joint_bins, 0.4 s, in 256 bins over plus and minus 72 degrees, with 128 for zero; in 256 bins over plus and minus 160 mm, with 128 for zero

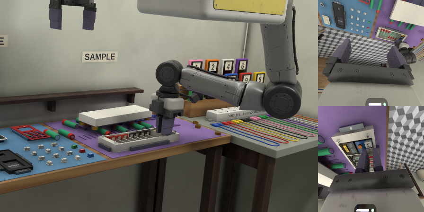R joints -12 20 -21 119 14 -99 123, 285 -203 41, 0 1 -100, -100 8 0, 13. L joints 75 26 -79 117 80 -100 88, 420 51 333, 0 0 -100, 0 -100 0, 94. Torso joints 486. Base. Camera -563 778 405, 65 -73 -22, -73 -68 9

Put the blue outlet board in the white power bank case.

128 128 127 126 127 128 128 0 128 128 128 128 128 128 128 255 128 128 128 128
